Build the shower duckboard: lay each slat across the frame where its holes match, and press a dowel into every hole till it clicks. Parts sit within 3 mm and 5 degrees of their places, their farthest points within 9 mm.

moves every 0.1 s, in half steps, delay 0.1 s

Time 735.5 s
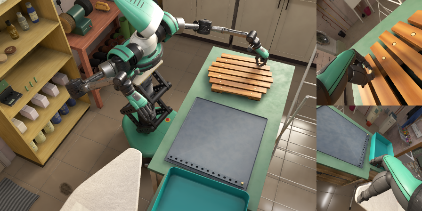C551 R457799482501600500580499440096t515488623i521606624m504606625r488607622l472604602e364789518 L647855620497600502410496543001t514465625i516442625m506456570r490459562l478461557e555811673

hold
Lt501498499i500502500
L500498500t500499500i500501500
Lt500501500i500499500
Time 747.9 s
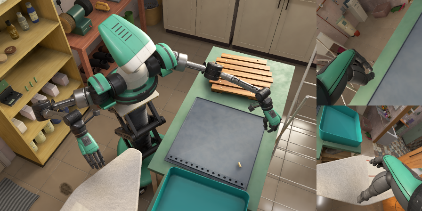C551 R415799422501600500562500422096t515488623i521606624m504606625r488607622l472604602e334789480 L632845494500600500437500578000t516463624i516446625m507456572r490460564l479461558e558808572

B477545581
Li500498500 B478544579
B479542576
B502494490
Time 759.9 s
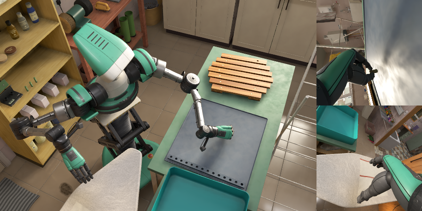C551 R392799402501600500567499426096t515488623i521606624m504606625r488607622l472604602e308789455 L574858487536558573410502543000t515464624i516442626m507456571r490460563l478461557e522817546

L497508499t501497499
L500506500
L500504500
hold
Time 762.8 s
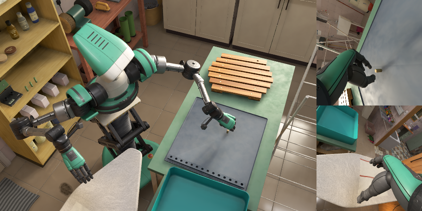C551 R392799402501600500567500426096t515488623i521606624m504606625r488607622l472604602e308789455 L574853489519593530420497560009t515470624i516436626m506456574r490460566l479461559e525811572

L503490510468512521500
L502492508470512521500
L504492507473512521500
L504494507477510517500
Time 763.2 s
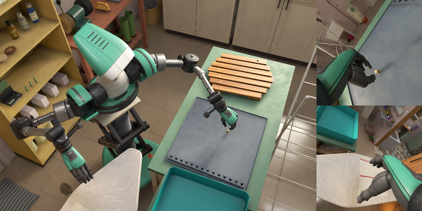C551 R392799402501600500567499426096t515488623i521606624m504606625r488607622l472604602e308789455 L574851490506599508426499568009t515470624i516436626m506456574r490460566l479461559e523808582

L503496505483506511500
L501498502490504507500
L501498502
hold
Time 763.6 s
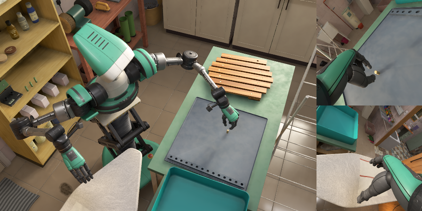C551 R392799402501600500567499426096t515488623i521606624m504606625r488607622l472604602e308789455 L574851490500600500429500570009t515470624i516436626m506456574r490460566l479461559e523807585

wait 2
L501512497
L503526494
L503534494
L503530496
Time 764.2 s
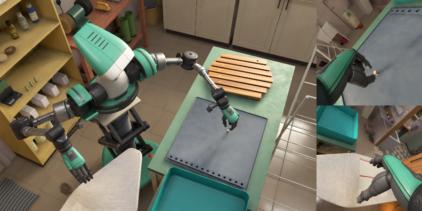C551 R392799402501600500567499426096t515488623i521606624m504606625r488607622l472604602e308789455 L574854490500600500429500570009t515470624i516436626m506456574r490460566l479461559e523809584

L501526497
L500520500
L500512500
hold
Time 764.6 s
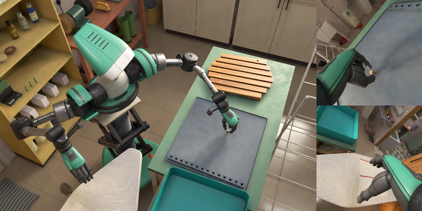C551 R392799402501600500567499426096t515488623i521606624m504606625r488607622l472604602e308789455 L574859489500600500429500570009t515470624i516436626m506456574r490460566l479461559e522810584

hold
hold
Lt500495500i500505500
hold
Lt500495500i500506500
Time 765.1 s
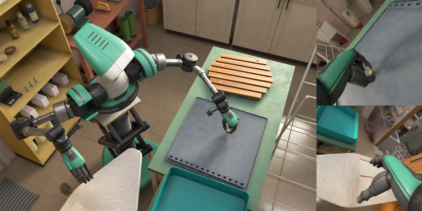C551 R392799402501600500567499426096t515488623i521606624m504606625r488607622l472604602e308789455 L575859489500600500429500570004t515467624i516439626m506456574r490460566l479461559e522810584

Lt500499500i500502500
Lt500498499i500504499m500500499r500500499l500500499
Lt500497499i501504499m500500498r500500498l500500498
L500492500t500496499m500500497r500500497
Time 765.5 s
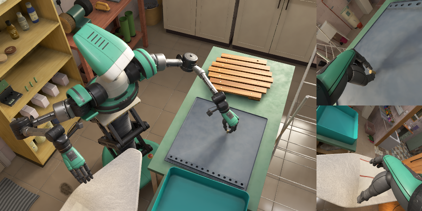C551 R392799402501600500567499426096t515488623i521606624m504606625r488607622l472604602e308789455 L575859489500600500429500570002t515466624i516442626m506456573r490460565l479461558e522810584

L500480500l500500498
L500462500
L498448501m500500499
L498444501
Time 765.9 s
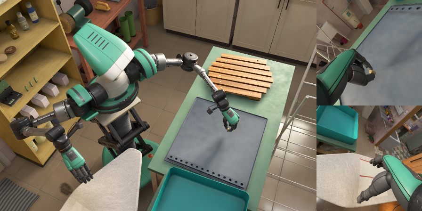C551 R392799402501600500567499426096t515488623i521606624m504606625r488607622l472604602e308789455 L574852489500600500429500570001t515465624i516442626m506456571r491460563l479461557e523808584

L500452500
L500468500
L500486500
hold
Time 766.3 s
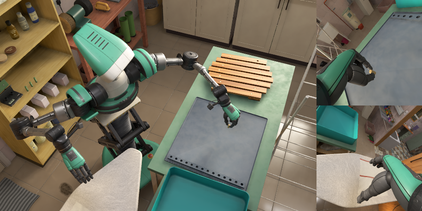C551 R392799402501600500567499426096t515488623i521606624m504606625r488607622l472604602e308789455 L574845489500600500429500570001t515465624i516442626m506456571r491460563l479461557e523807584

hold
hold
B500502501
B499507504
B499515509
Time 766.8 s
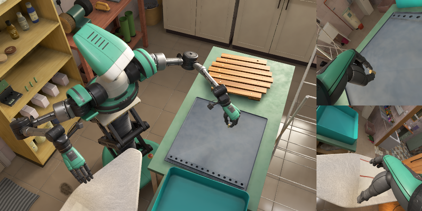C551 R392799402501600500567500426096t515488623i521606624m504606625r488607622l472604602e309789455 L575845490500600500429500570001t515465624i516442626m506456571r491460563l479461557e524807585

Lt501497499r499499499 B498523514
B497530519
B496537523
B496543526
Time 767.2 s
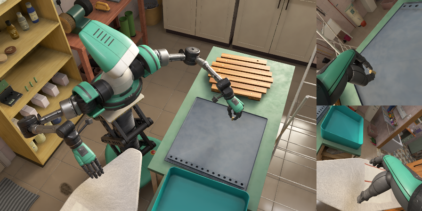C551 R408799410501600500571500430096t515488623i521606624m504606625r488607622l472604602e321789459 L585845508500600500425500566001t515465624i516442626m506456571r490459562l479461556e529807600

B495548529
B494551532
B494554535
B494557536
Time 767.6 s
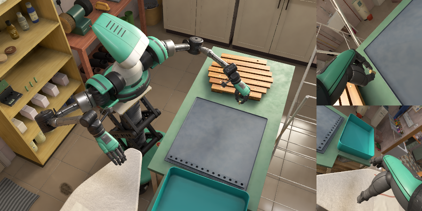C551 R433799427501600500577500436096t515488623i521606624m504606625r488607622l472604602e342789467 L601845541500600500419500559001t515465624i516442626m506456571r490459562l479461556e536807627

B494559537
B493559536
B493557536
B494555535
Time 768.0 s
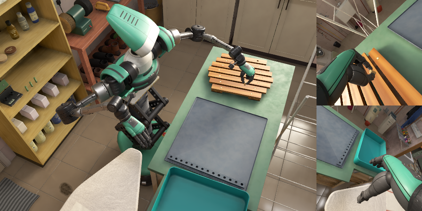C551 R461799450500600500584500445096t515488623i521606624m504606625r488607622l472604602e366789479 L616846580500600500413500550001t515465624i516442626m506456571r490459562l479461556e542807659

B495552533
B495548530
B496542526
B496536523
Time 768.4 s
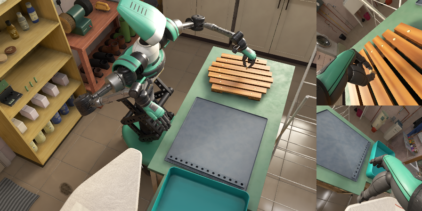C551 R482799470500600500588500453096t515488623i521606624m504606625r488607622l472604602e385789491 L624846615500600500409500542001t515465624i516442626m506456571r490459562l479461556e544807686

B497530519
B498524515
B499516509
B499508505
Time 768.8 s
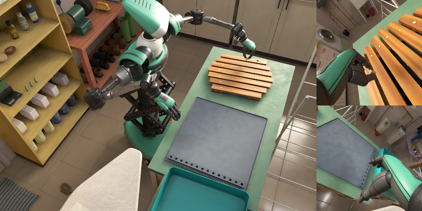C551 R492799482500600500590499457096t515488623i521606624m504606625r488607622l472604602e394789498 L627846632500600500407500538001t515465624i516442626m506456571r490459562l479461556e544807700

hold
hold
hold
hold
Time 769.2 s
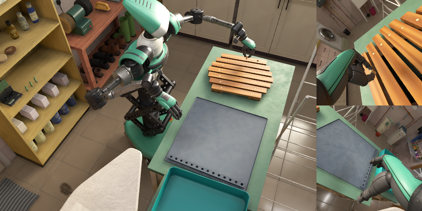C551 R491799481501600500590499457096t515488623i521606624m504606625r488607622l472604602e394789498 L627845632500600500407500538001t515465624i516442626m506456571r490459562l479461556e543807700

hold
L516498502
L532494503498502500500
L555492503498506498500
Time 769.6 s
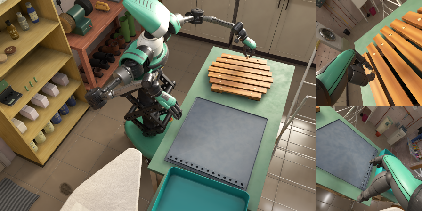C551 R492799482501600500590499457096t515488623i521606624m504606625r488607622l472604602e394789498 L630845633500600499408500538001t515465624i516442626m506456571r490459562l479461556e545808698

L571490507498506498500
L577494508498506498500
L571500507496506498500
L547510503
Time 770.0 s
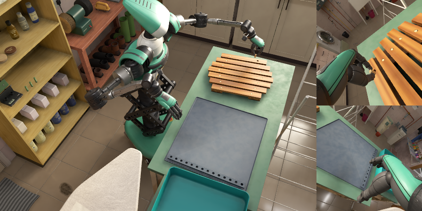C551 R492799482501600500590499457096t515488623i521606624m504606625r488607622l472604602e394789498 L645844634500600497410501543001t515465624i516442626m506456571r490459562l479461556e551809688

L522516502
L506512503
hold
hold
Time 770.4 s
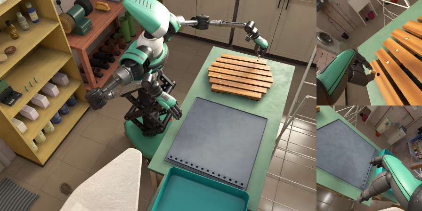C551 R492799482501600500590499457096t515488623i521606624m504606625r488607622l472604602e394789498 L648846634501600497410502543001t515465624i516442626m506456571r490459562l479461556e552810686

L500500500
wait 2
L500500498
L500500496
hold
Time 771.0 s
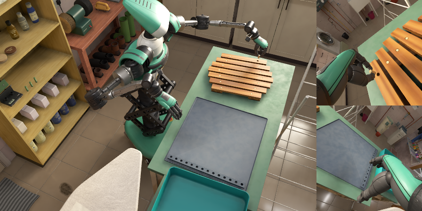C551 R492799482501600500590499457096t515488623i521606624m504606625r488607622l472604602e394789498 L648847634501600497410502543001t515465624i516442626m506456571r490459562l479461556e552810685

hold
hold
L498512500502500496500
L496526500503500494500
L496528500501500494500
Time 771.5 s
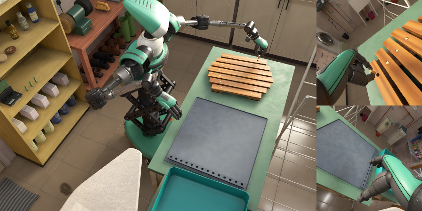C551 R492799482501600500590499457096t515488623i521606624m504606625r488607622l472604602e394789498 L648848634502600498410503543001t515465624i516442626m506456571r490459562l479461556e552811686

L498522500
L500516500
L500514500
hold
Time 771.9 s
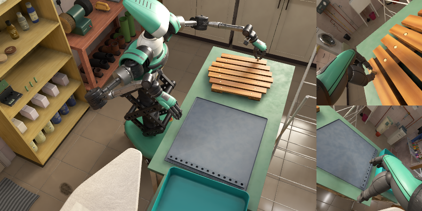C551 R492799482501600500590499457096t515488623i521606624m504606625r488607622l472604602e394789498 L648853634504600498410505543001t515465624i516442626m506456571r490459562l479461556e551813687

hold
hold
L500506500
L500512500
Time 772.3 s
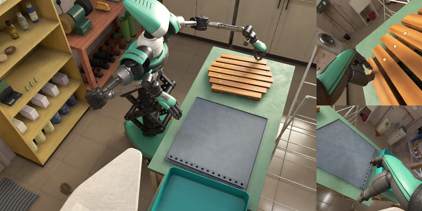C551 R492799482501600500590499457096t515488623i521606624m504606625r488607622l472604602e394789498 L648854634504600498410505543001t515465624i516442626m506456571r490459562l479461556e551813687

L500510500
hold
hold
Lt501498500i500502499
L500498500t500499500i500501500
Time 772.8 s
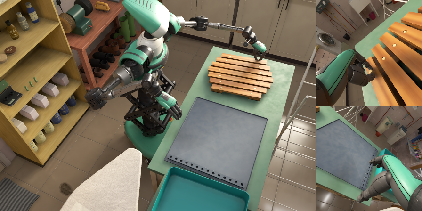C551 R492799482501600500590499457096t515488623i521606624m504606625r488607622l472604602e394789498 L648855634504600498410505543001t515465624i516442626m506456571r490459562l479461556e551813687

Lt500501500i500499500
L500496500t500501500i500499500
L498484502502500502500t500502500i500498500
L496470502502500504500t500503500i500497500
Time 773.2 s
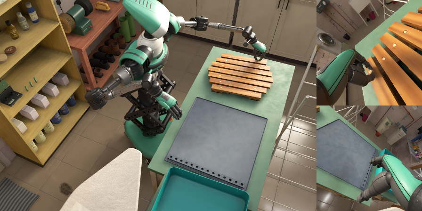C551 R492799482501600500590499457096t515488623i521606624m504606625r488607622l472604602e394789498 L648855634504600498410505543003t515467624i516441626m506456571r490459562l479461556e551813687

L492470503505502510500t500506500i499493500m500500501r500500501
L486480505508502515500t500511500i499488500m500500502r500500502l500500502
L486488505508500517500t500511500i499487500
L488490505506500516500m500500502r500500502
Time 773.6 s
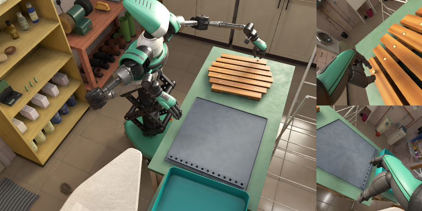C551 R492799482501600500590499457096t515488623i521606624m504606625r488607622l472604602e394789498 L645849635496600502410496544016t515475624i516432626m506456572r490459563l478461558e553810685

L492494503r500500502l501500501
Ll501500501
hold
Lm500501501
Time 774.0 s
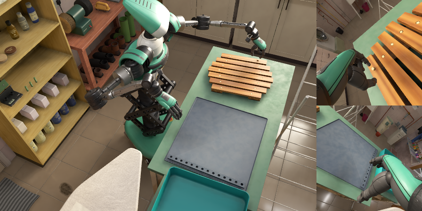C551 R492799482501600500590499457096t515488623i521606624m504606625r488607622l472604602e394789498 L644848636491600504411490544025t515481624i515425626m506456574r490459566l479461559e553809684

L498500502
L490508505502498500500
L483518510
L487524509
L494524505
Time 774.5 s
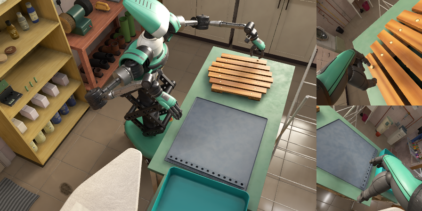C551 R492799481501600500590500457096t515488623i521606624m504606625r488607622l472604602e394789498 L642851637491599505410490543025t515481624i515425626m506457575r490459566l479461559e551811687

L500528500
L500540502
L500548504
L499552508
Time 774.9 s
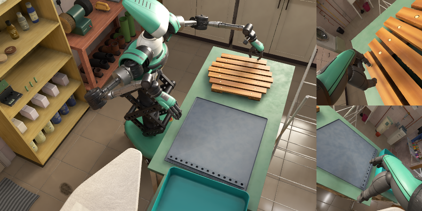C551 R491799481501600500590499457096t515488623i521606624m504606625r488607622l472604602e394789498 L642854636494600503410493543023t515481624i516428625m506457575r490459566l479461559e551812687

L497552514i499497501
L496552519i499496501
Li499495501
Li499494502
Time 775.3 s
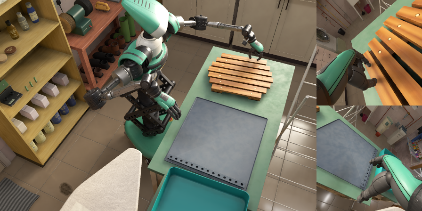C551 R491799481501600500590499457096t515488623i521606624m504606625r488607622l472604602e394789498 L642855637495600502410495543022t515481624i516430624m506457574r490459566l479461559e550813688

Li498493502
Li498492503
L497538512i498491503
L499524510e506494495
L501506506i498490502
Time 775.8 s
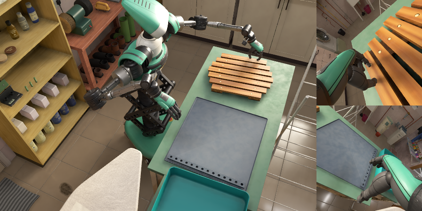C551 R491799481501600500590499457096t515488623i521606624m504606625r488607622l472604602e394789498 L642855637495600502410495543023t515481624i515428625m506457574r490459566l479461559e550812688

L506480499502498504500
L509456493497498494500
L509446491495500488500i500501499
L505458493497500490500i501505499
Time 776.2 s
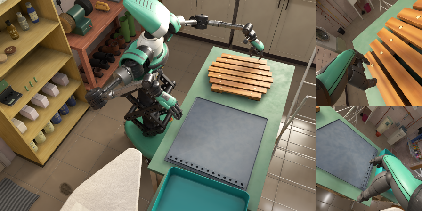C551 R492799482500600500590500457096t515488623i521606624m504606625r488607622l472604602e394789498 L643849637496600502410496543027t515481624i514419627m506457574r490459566l479461559e551810689

L504478498497500494500i501506499
hold
hold
L500502500
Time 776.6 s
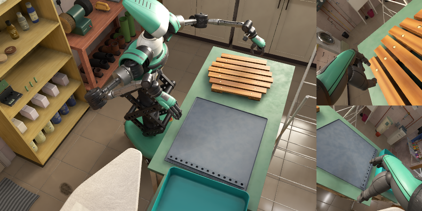C551 R492799481501600500590499457096t515488623i521606624m504606625r488607622l472604602e394789498 L644845636500600500410500543025t515481624i515425626m506457574r490459566l479461559e551809689

hold
hold
L498500500
hold
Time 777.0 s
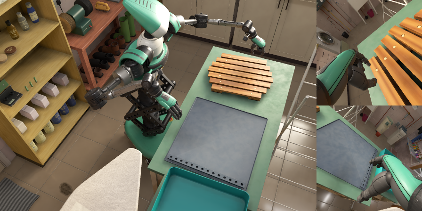C551 R492799482501600500590499457096t515488623i521606624m504606625r488607622l472604602e394789498 L644845636500600500410500543024t515481624i515425626m506457574r490459566l479461559e550809689

hold
hold
L503484510t500506500i500495500
L508466521t500510500i500490500
L515446533
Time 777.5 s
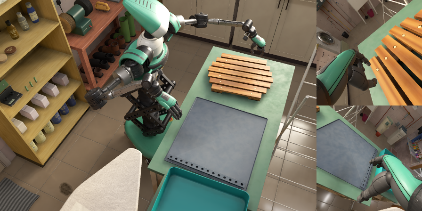C551 R492799482501600500590499457096t515488623i521606624m504606625r488607622l472604602e394789498 L645842638500600500410500543032t515486624i515421626m506457574r490459566l479461559e551808690

L520432538
L520428542
L518432542
L515446533
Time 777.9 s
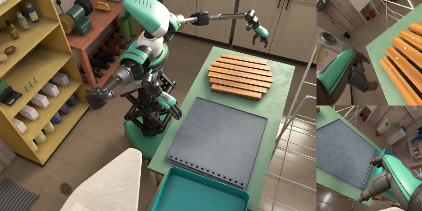C551 R492799482501600500590499457096t515488623i521606624m504606625r488607622l472604602e394789498 L649828646500600500410500543039t515490624i515416626m506457574r490459566l479461559e553803688

L510462523
L505480512
L502494504
hold
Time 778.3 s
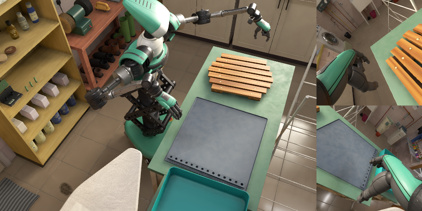C551 R492799482501600500590499457096t515488623i521606624m504606625r488607622l472604602e394789498 L650823649500600500410500543039t515490624i515416626m506457574r490459566l479461559e554801687

hold
hold
hold
hold
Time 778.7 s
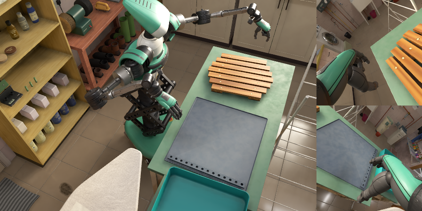C551 R492799482501600500590499457096t515488623i521606624m504606625r488607622l472604602e394789498 L650823649500600500410500543039t515490624i515416626m506457574r490459566l479461559e554801687

hold
hold
hold
hold
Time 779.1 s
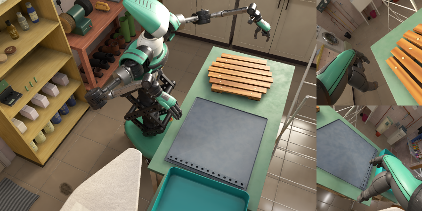C551 R492799482501600500590499457096t515488623i521606624m504606625r488607622l472604602e394789498 L650823649500600500410500543039t515490624i515416626m506457574r490459566l479461559e554801687

done
